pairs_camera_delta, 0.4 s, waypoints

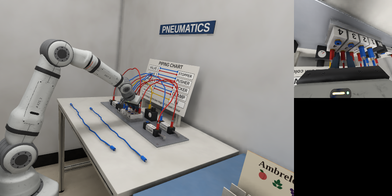R -69 66 1166, 23 60 77, -88 -21 42, 20. Base. Camera 1240, 11 -97 -24

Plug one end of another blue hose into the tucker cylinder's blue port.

position x=-17 y=-19 z=-39 rotation rx=-1.2 ry=+3.4 rz=+6.8 | base forward=+0 left=+0 turn_left=+0.0
